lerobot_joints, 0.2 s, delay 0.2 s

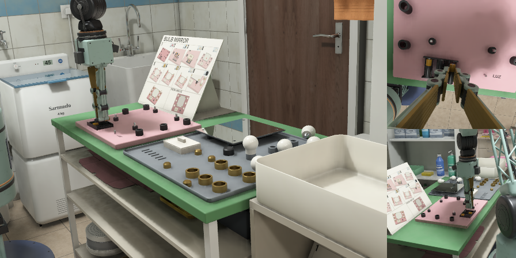R joints 51 24 130 -1 26 130, 377 -433 71, 0 -1 -100, 0 -100 1, 13. Torso joints 51. Base. Camera -164 -1891 430, 50 82 -27, 84 -53 -7
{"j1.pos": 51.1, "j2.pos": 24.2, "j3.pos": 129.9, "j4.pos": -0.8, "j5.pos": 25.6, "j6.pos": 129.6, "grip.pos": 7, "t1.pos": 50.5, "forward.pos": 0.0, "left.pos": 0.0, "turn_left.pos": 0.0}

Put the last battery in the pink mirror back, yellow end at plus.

{"j1.pos": 51.2, "j2.pos": 24.7, "j3.pos": 129.9, "j4.pos": -0.1, "j5.pos": 25.3, "j6.pos": 128.8, "grip.pos": 5, "t1.pos": 50.6, "forward.pos": 0.1, "left.pos": -0.1, "turn_left.pos": 0.0}
